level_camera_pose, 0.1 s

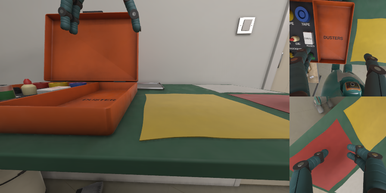R 364 -13 149, -29 95 15, -73 -32 60, 46, tips 0 -32 146, 12 31 146, -12 31 146. L -92 -101 243, -1 100 0, 100 1 -3, 126, tips 0 75 145, 12 -74 147, -12 -74 147. Base. Head 12 14. Camera 981, 0 25 97, 100 0 0
R591497287471595515427468560046t500500500i500500500m500500500 L477475311499600500600501497126t500500500i500500500m500500500 B500500500 E500500

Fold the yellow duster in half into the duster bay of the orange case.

R584498289465593513425464556046t500499500
